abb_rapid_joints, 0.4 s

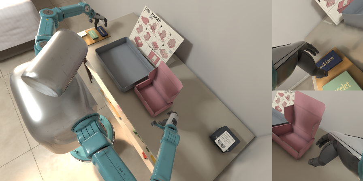R joints 19 102 -25 124 90 -24 31, 447 -337 955, 4 35 -94, 99 11 9, 60, tips 15 9 125, 21 84 126, 4 84 125. L joints 79 74 -82 60 104 -41 -21, 545 602 864, -1 0 -100, -100 -1 1, 74, tips 15 -2 124, 21 -91 125, 4 -91 125. Torso joints 262. Base. Camera 114 -394 1767, 32 32 -89, 81 -57 9
T_ROB_R: MoveAbsJ [18.5,102.5,-25.2,124.1,89.8,-24.0,30.8], vmax, fine, tool0;
T_ROB_R: g_MoveTo 59.6;
T_ROB_R: Set_thumb [14.8,9.5,124.5];
T_ROB_R: Set_index [21.4,83.9,125.9];
T_ROB_R: Set_middle [4.0,84.2,125.2];
T_ROB_L: MoveAbsJ [78.7,73.6,-82.3,59.8,103.8,-41.4,-20.9], vmax, fine, tool0;
T_ROB_L: g_MoveTo 73.7;
T_ROB_L: Set_thumb [14.6,-2.3,124.5];
T_ROB_L: Set_index [20.9,-91.0,125.3];
T_ROB_L: Set_middle [4.1,-90.9,124.9];
Set_torso [262.3];
Set_base [0.0,0.0,0.0];

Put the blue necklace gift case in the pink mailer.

T_ROB_R: g_MoveTo 60.0;
T_ROB_R: Set_thumb [14.9,9.2,124.5];
T_ROB_R: Set_index [21.4,84.1,125.9];
T_ROB_R: Set_middle [4.0,84.4,125.2];
T_ROB_L: MoveAbsJ [72.6,70.5,-81.0,55.3,108.7,-36.6,-26.1], vmax, fine, tool0;
T_ROB_L: g_MoveTo 73.4;
T_ROB_L: Set_index [21.0,-90.5,125.3];
T_ROB_L: Set_middle [4.2,-90.5,124.9];
